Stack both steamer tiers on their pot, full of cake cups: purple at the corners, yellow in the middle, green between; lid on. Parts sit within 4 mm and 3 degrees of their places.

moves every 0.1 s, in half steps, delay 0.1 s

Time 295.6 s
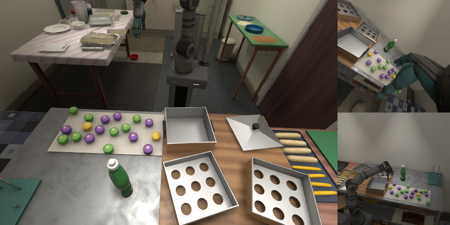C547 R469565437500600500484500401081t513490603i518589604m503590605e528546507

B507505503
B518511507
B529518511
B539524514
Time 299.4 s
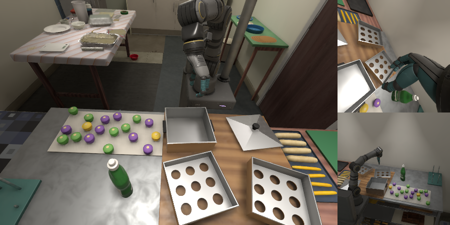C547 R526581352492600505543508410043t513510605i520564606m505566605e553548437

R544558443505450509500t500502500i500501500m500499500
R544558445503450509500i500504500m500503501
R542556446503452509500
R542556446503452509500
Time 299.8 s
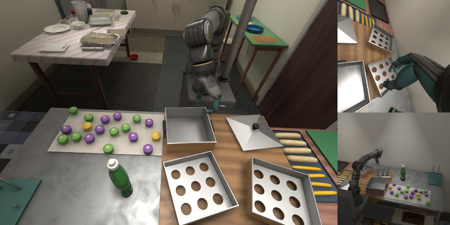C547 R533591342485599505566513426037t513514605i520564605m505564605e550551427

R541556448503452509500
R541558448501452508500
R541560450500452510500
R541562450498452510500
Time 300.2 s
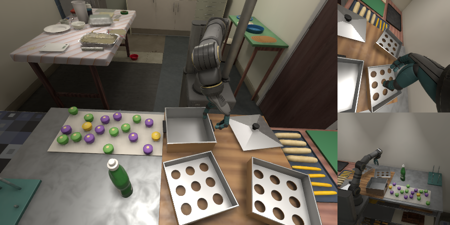C547 R540600334480598501583518447038t513514605i520564605m505565605e549556417

R541564450498452510500
R539564450498452510500
R539568450496452510500
R539572450497452508500
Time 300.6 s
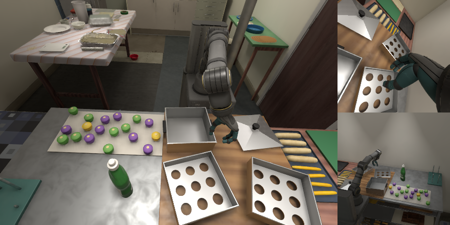C547 R546611325474597495593523472038t513514605i520564605m505565605e548564407

R539578450497452508500
R539584452497452508500
R536592453494452509500
R533596461495456507500
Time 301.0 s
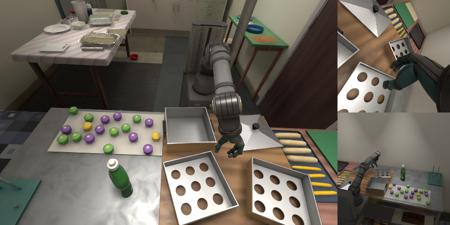C547 R553624317473595486596527498038t513514605i520564605m505565605e550575397

R526594468495462507500
R516578480495472505500
R508560489497482504500
R503534496498490502500
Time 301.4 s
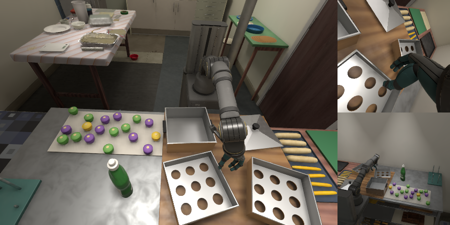C547 R557639311473594477594531517038t513514605i520564605m505565605e551583392

R500518498
R500506500
hold
hold
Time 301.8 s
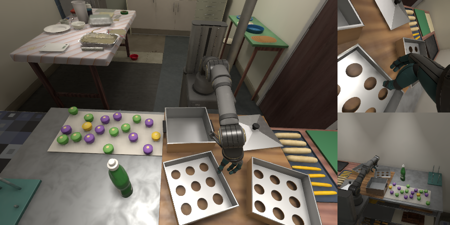C547 R557642311473593476593532519038t513514605i520564605m505565605e551584392

hold
hold
hold
R498498502
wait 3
R500508498t500504500i500497500m500497500
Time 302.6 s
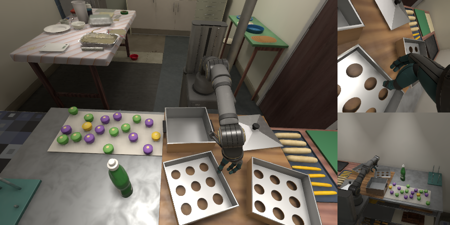C547 R557642311473593476593532519038t513514605i520564605m505565605e551583392

R503520496t500506500i500495500m500495500
R505538497500498498500t500506500m500495500
R505552497t500506500i500495500m500495500
R502560498t500505500i500495500m500495500
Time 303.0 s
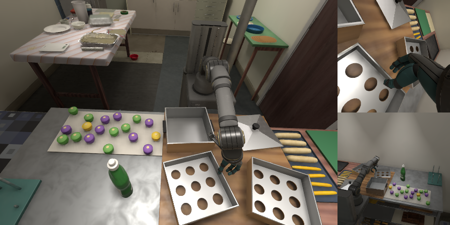C547 R558646311474593476593531520027t513520605i520560605m505560605e551586391

R500560500t499505500i500495500m500495500
R500550502t499505500i500495500m500495500
R500540502t500505500i500495500m500494500
R498526500t500505500i500495500m500494500
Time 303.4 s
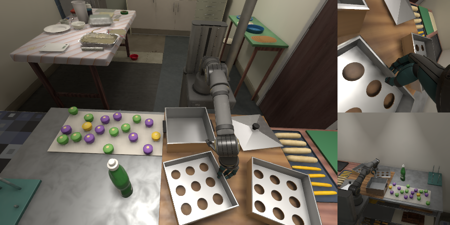C547 R558655311474594476593531520015t513526605i520553605m505553606e550588390

R498516500t500505500i500495500m500494500
Rt500506500i500495500m500494500
Rt500506500i500495500m500494500
Rt500502500i500494500m500495500
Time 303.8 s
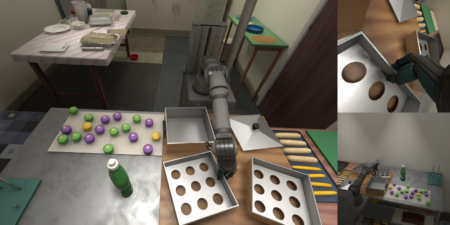C547 R558658310474594476593531520003t513531605i520547606m505546606e550589390

Rt500503499i500497500m500498499
Rt502518493i498493497m499492495
Rt504532484i497487493m498486491
Rt506539476i496483490m498481488
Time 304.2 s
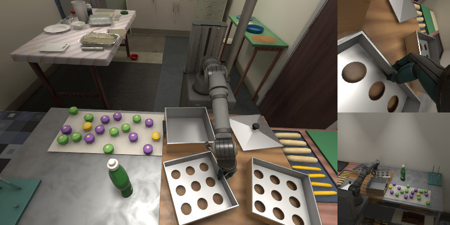C547 R558658310475594476593530520000t513533605i521544605m506545606e550589390

Rt506537477
R500498500499500504500m497481488
R500496500499502506500
R498490498497502508500
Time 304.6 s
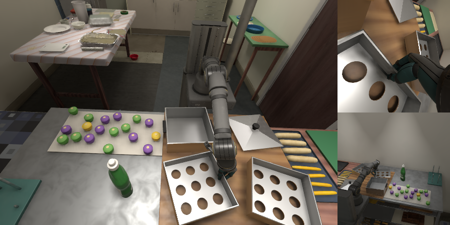C547 R558658311475594476593530520000t513534604i519544605m506545606e550589390

R497482495497502508500
R495470493497502508500
R497458493
R499442496499500506500
